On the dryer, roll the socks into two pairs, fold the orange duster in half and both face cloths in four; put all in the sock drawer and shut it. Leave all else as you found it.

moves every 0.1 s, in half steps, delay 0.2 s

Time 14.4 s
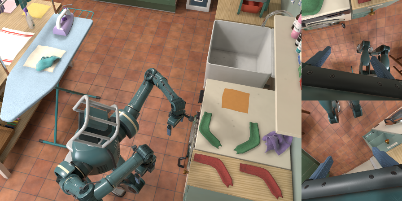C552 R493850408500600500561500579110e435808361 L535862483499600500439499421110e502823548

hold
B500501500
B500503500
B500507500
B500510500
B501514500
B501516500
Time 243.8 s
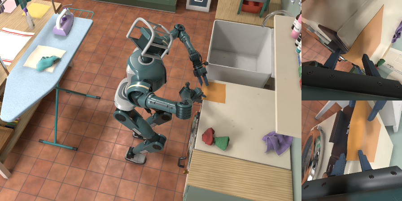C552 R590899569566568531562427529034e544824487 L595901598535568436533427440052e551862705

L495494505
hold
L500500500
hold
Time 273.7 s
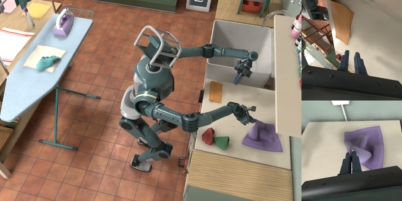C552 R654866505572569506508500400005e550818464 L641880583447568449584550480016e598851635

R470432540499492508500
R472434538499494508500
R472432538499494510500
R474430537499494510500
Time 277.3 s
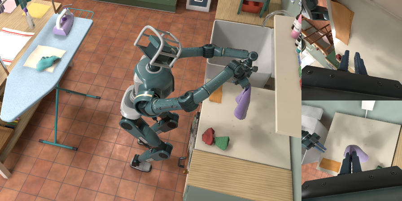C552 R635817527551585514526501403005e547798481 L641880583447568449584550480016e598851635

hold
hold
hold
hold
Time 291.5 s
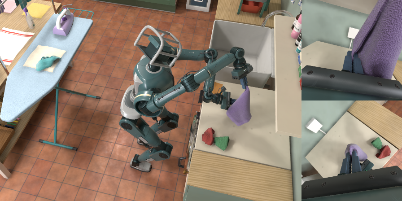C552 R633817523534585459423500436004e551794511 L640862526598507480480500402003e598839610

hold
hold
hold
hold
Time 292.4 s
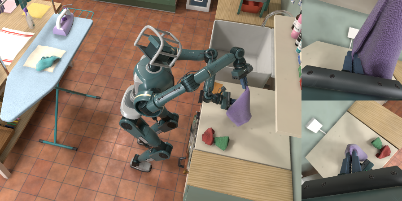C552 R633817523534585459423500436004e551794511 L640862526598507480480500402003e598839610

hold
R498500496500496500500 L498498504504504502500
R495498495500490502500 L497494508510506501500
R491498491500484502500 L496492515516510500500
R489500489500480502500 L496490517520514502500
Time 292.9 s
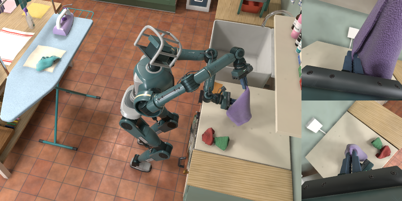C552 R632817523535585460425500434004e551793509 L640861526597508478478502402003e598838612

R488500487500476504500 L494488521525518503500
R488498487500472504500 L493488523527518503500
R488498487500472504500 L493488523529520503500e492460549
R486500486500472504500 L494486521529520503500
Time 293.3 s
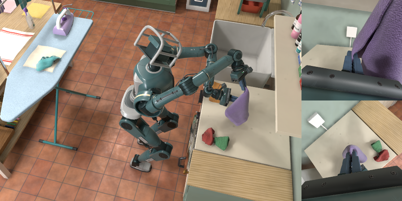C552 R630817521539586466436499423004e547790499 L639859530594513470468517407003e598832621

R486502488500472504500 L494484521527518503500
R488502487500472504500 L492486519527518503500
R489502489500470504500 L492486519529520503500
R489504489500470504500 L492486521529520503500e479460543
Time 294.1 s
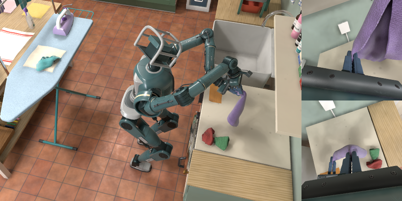C552 R625818515545588484473496404004e540791482 L636853540583532454444549433003e591817640

R489512491500472504500 L492484517528518501500
R489512491500472504500 L492484517528518501500e472462519
R489512491500472504500e489510473 L490484515527520503500
R489514493500470504500 L490484515527520503500
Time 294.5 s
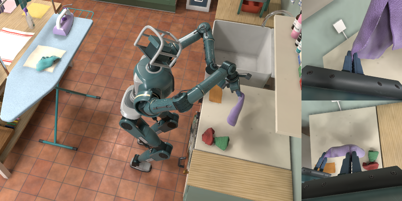C552 R623820513545589494493496400004e539794474 L634850544576543451436560453003e585810645

R491516493500472504500 L492484515529518503500
R491518493500472504500 L492484515529518503500
R491520493500472504500 L490484515529520503500
R491518495500472504500 L490486515529520503500
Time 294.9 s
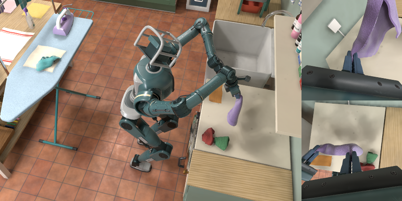C552 R621823511543590503514496401004e537797469 L632847547568555451429566475003e580804648

R492520497500472504500 L489486511528520501500e486480500
R492520497500472504500 L487486510528520501500
R490520499500472504500 L487484510529518503500
R490520499500472504500 L489486511529518503500
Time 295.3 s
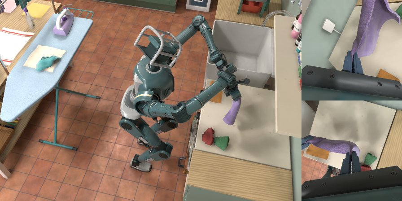C552 R619827510539591512534497406004e537801464 L630843550561565454426568499003e577800648

R492522499500472504500 L489486511527520503500
R494522499500472504500 L489486509527520503500
R494524501500472504500 L489486507526518501500
R494520501500476502500 L489488507524516501500
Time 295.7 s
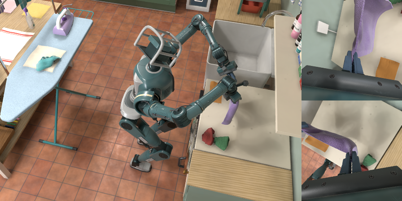C552 R617832510534592519553499415004e538806461 L628840552553575461426564522003e577799647

R494516499500482502500 L493490505520512502500
R496510500500486502500 L495494505514510500500
R498506500
hold
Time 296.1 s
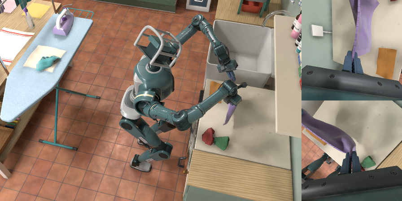C552 R616836510529593525565500424004e539809459 L626838554549581468429558540003e577798644

L500498500
R500500500
hold
hold
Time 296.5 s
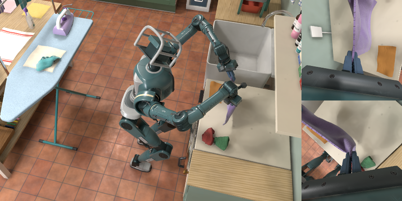C552 R616836510528593525567500426004e539809459 L626837554548582468430558541003e577797644

hold
hold
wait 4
R500508502 L502510502502500502500e498496498
R502518504500500498500 L504520504
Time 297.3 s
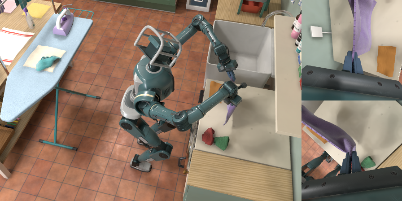C552 R616836510528593525567500425004e539809459 L626837554548582468430558541003e577797644

R508530503500502498500 L506528503504500502500
R512536503502504498500 L511536505504500504500
R516540502 L517540504504500504500
R520540502502504498500 L521542504504498504500
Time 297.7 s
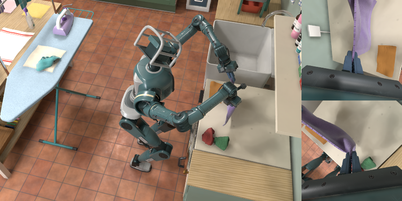C552 R617841511529593525566500425004e540811458 L627842554547583470429556542003e578798643

R526538501 L526538501504496504500
R532536500502504498500e515508508 L532536498
R538534498 L538534498502498504500
R538530496500504498500 L540532497502496504500e516512478
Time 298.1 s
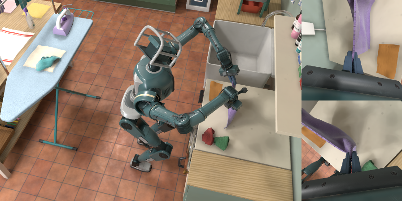C552 R622849511531592525563500423004e542814459 L631850555546585473427553543003e582802641

R539528493500504498500 L540528495502496502500e513510476
R539526493502504498500 L539526493
R541524491502504498500 L541524493500496502500
R541524491500504498500 L543524493
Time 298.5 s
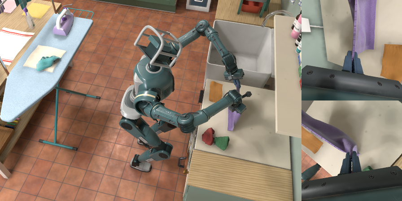C552 R630855510532591525561500421004e547816462 L640857554545586476425551542003e585805636

R541522491500504498500 L541522491500498502500
R541522491500504498500 L541522491502498500500
R543522489502504498500 L541524491502496500500
R541524489502504498500 L541524493500496500500e513518470
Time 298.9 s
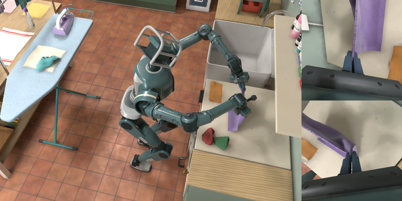C552 R639860508534591524559499419004e552820466 L649862552544587477423550540003e589810631

R541524491 L541524493500496500500e511518471
R539524491500504498500 L541524493e513522470
R537524490 L537524492500498500500e513524472
R535522490500504498500 L533522492500496500500e511522473
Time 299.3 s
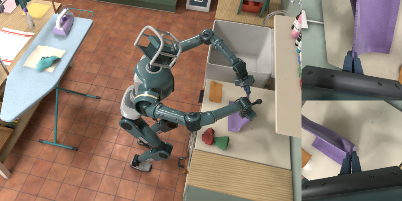C552 R648865507536590524557500418004e558825471 L658867550545587478422550538003e592814625

R527516493 L525518493e507518477
R520510496 L518512496
R510506497 L510504499
R502502500500502500500
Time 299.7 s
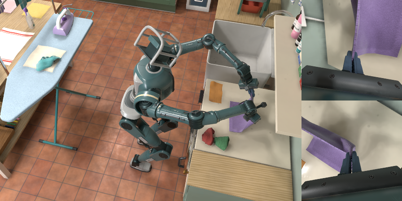C552 R655870505537590524555499417004e561828476 L664872549545587479422550537003e594818620

hold
hold
hold
hold
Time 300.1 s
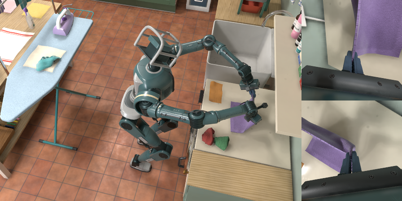C552 R655870505537590524555499416004e562828476 L665872549545587479422550537003e594819620

R502498498
hold
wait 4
R498506500502502498500 L496506500498498500500
R496512502 L494512501498498498500
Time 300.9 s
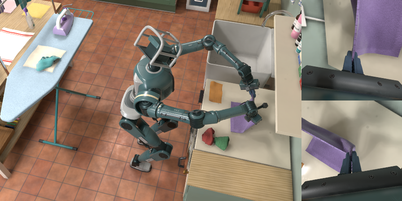C552 R656870504537590524555500416004e562828476 L665872549545587479422550537003e594819620

R492520503504504496500 L490520501497498494500
R489526505505506493500 L486524504495496491500
R484528504505506493500 L483528506495496489500
R482528504505506493500 L478528505495496489500
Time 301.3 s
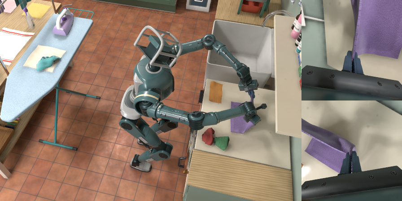C552 R654873505540588524553500415004e559829471 L663875549548585478423553535003e594818623

R481528506505506493500 L476528505495496491500
R479528507505506493500 L476526505497496490500
R477526509505506493500 L475526507497496490500
R475526507505504493500 L473526507495496491500e501506522
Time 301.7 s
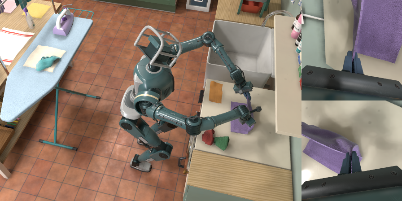C552 R651879506545585526549500413004e555831464 L659881550556580476426560531003e593816627

R475524507505504491500 L475524507495496491500e503510522
R477524507503504492500 L475524507497496490500
R475522507503504494500 L472522505497496490500
R475522507505506493500e482494484 L473522507497496490500
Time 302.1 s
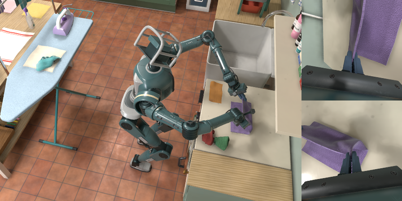C552 R646885507551582527546500411004e550831458 L653886552562575475430567527003e593817631

R475520507505506493500 L473520507497496490500
R477516507503504494500 L475518507497496490500
R482514504502502496500 L480514504497496494500
R489510505502502496500 L486512504498496496500
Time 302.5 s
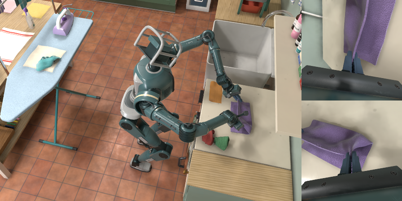C552 R640889509556578527543501410004e546830455 L647891553568569475435572524003e593819633

R492506503
hold
hold
hold
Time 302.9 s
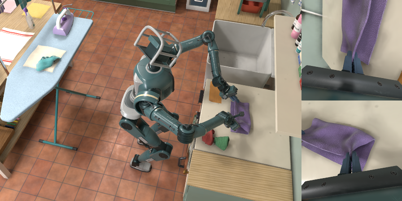C552 R638891510558576527542500409004e545830454 L645893554570567476436574521003e593820633

hold
R500500500 L498500500
R496502500 L496502500
R492504501 L496506502
R490506501 L494508503500500498500
R490506501 L492508503
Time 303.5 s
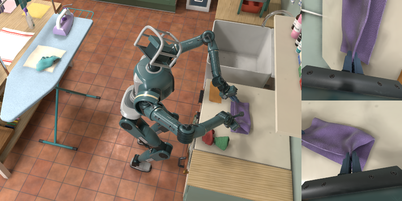C552 R637891510558577527542500409004e545830453 L644893554570567476436574521003e593820633

R490506501 L492506503
R492506501 L496506502
R496504500 L498504502
R498502500 L498502502
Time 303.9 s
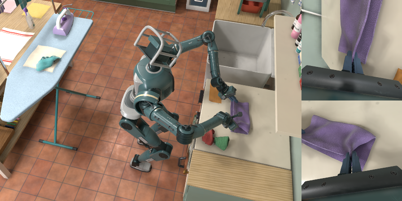C552 R635893510558577527542500409004e544831453 L643894554570567476437574521003e594821634

hold
L500500500
hold
R500500500500500500522 L500500500500502500511
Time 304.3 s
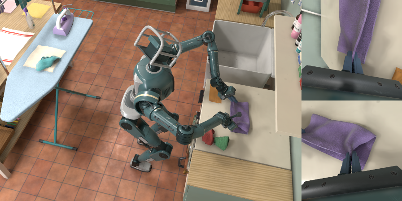C552 R635893510558577527542500409004e544831452 L643895555570567476436574521003e594821634

hold
hold
hold
hold
hold
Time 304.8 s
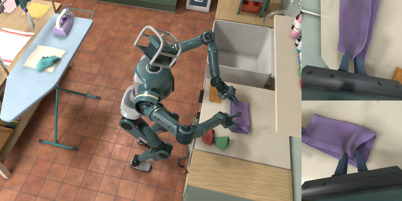C552 R635893510558577527542500409026e544831452 L642895555570567475437574522014e594821634

hold
R498496500 L496496500
R494492499 L492492501502500498500
R492486497 L486486504
R490482497 L480484504500500500500
R489480495 L479482507
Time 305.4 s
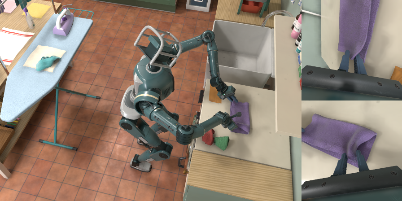C552 R634892510558577527542500409026e543830452 L641894555571567476437575523014e593820634

R489476493 L479478507
R489476495 L481478508e489478509
R490476497 L485476510
R491478495 L487476512
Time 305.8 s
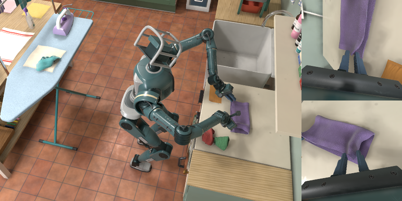C552 R632887509558576527542500409026e540828450 L637889556570567476437575522014e591817637

R491476495 L488476514
R492478497 L490476517
R492478497 L492474519
R494478497e492482501 L494476519
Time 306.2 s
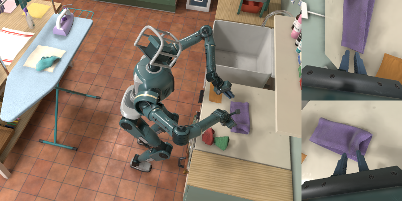C552 R630882508558577527542500409026e537826449 L634884559570567476437574522014e589813641

R496480496e494486501 L496478519
R498486498 L498484514
R498492498 L499488510
L501494506
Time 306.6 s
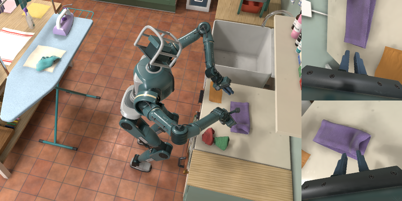C552 R628878507558576527542500409026e536824448 L633879563571567476437575522014e586811646

R500498500
hold
hold
R505502505498504504534
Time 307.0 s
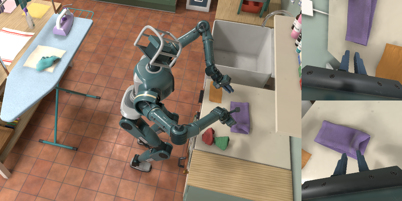C552 R628877507558577527542500409026e536824448 L633878564570567476437574522014e586811647

R511504511497510506500
R518506516497516510500
R520510518497520512500
R525514521498524514500
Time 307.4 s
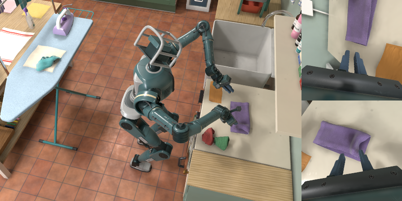C552 R630878509556580522536501407047e540822452 L633878564570567476437574522014e586811646

R525514521496526517500
R522516520496528519500
R522516516496528517500
R520516514496526517500
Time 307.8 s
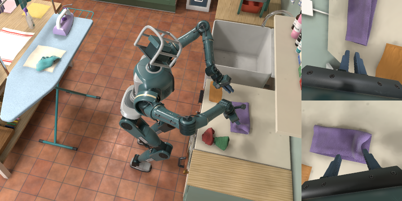C552 R635881514549586510518502402060e549819462 L633878564570567476437574522014e586811646

R517514510496526517500
R515516508498526516500
R513518507500528516500
R513518505500528516500
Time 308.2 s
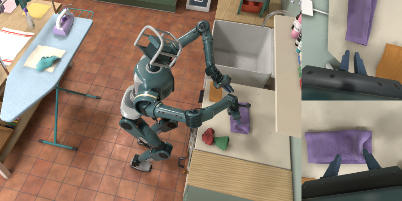C552 R639884516539592500498500400060e557820473 L633878564570567476437574522014e586811646

R513516505502526516500
R508520503502526518500
R504522502502526516500
R497526492501516510500
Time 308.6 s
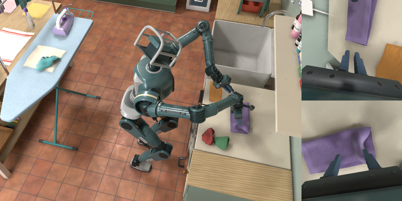C552 R641888517526596494478500402060e563823482 L633878564570567476437574522014e586811646

R492528483
R491524479
R494516483500500500500
R497508490 L500500500
